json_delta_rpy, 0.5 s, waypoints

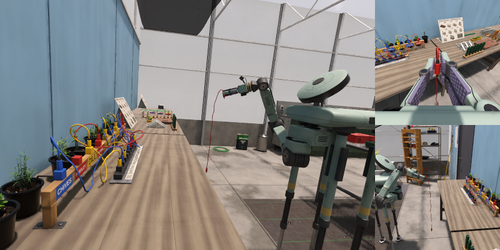R 575 -333 1200, 86 -41 -31, -44 -90 0, 12. Base. Camera 998 973 1174, -13 -98 -16, -99 12 8

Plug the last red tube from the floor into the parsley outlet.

{"arm": {"position": {"x": -0.1, "y": -0.1, "z": 98.2}, "rotation": {"roll": 0.1, "pitch": 0.0, "yaw": 0.0}, "grip": 0.00}, "base": {"forward": 0.2, "left": 0.0, "turn_left": 0.0}}
